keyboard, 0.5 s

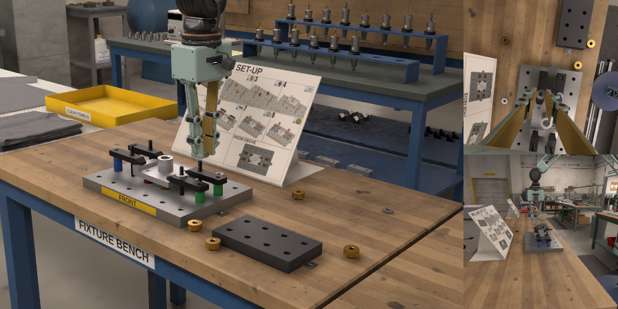R -63 449 1400, 1 100 -1, -67 0 -74, 24. Camera 1436, 0 32 95, 100 -1 0

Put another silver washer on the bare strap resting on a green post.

> a7 f5 w4 x24
